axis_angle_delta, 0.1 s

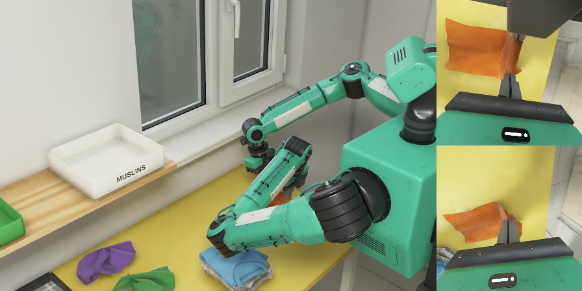R 598 -93 872, -21 -15 -97, 1 -99 15, 2. L 504 -92 872, 21 -10 -97, 1 -99 11, 3. Base. Camera -458 1077 1907, 65 -58 -49, -67 -75 0

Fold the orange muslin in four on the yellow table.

right position: 0.1 -0.8 0.0; rotation: 1.00 0.02 -0.02 0.9; gripper: 0.4
left position: 0.0 -0.7 0.0; rotation: 1.00 0.01 -0.02 0.8; gripper: 0.4
base: 0.0 0.0 0.0
